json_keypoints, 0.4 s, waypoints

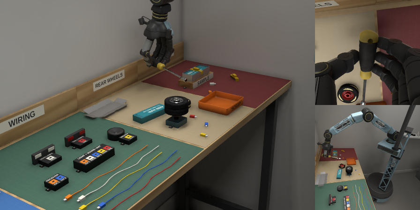R 633 689 124, 14 11 -98, 63 -78 0, 26, tips 0 -26 175, 30 22 178, 0 23 178, -30 19 178. Base. Camera -1208 876 712, 92 -10 -39, -11 -99 -2
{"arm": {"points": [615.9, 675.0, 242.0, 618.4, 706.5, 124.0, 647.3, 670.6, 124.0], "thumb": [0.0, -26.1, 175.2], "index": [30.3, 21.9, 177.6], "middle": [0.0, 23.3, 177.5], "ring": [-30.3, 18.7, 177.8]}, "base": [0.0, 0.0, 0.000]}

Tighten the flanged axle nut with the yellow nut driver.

{"arm": {"points": [489.8, 675.7, 291.2, 523.1, 734.9, 191.0, 545.6, 712.9, 190.4], "thumb": [0.0, -1.2, 163.9], "index": [30.3, 8.1, 173.2], "middle": [0.0, 9.4, 173.4], "ring": [-30.3, 3.8, 172.6]}}
